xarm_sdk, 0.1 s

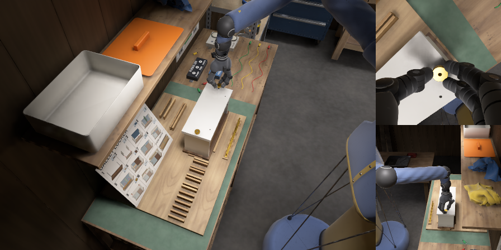R 742 -485 247, 0 0 -100, -82 -58 0, 15, tips 0 -20 177, 15 18 178, -15 18 178. Base. Camera 660 635 1332, 14 -59 -79, -98 -21 -1
arm.set_servo_cartesian([742.0, -485.1, 247.4, 179.8, -0.1, -54.7])
arm.set_gripper_position(86)
arm.move_thumb(0.0, -19.6, 176.7)
arm.move_index(15.2, 18.3, 178.1)
arm.move_middle(-15.2, 18.4, 178.1)
base.move(0.0, 0.0, 0.0)

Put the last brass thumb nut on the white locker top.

arm.set_servo_cartesian([742.0, -485.3, 245.8, 179.8, -0.1, -54.7])
arm.set_gripper_position(3)
arm.move_thumb(0.0, -9.3, 173.0)
arm.move_index(15.2, 10.8, 175.6)
arm.move_middle(-15.2, 11.3, 175.8)
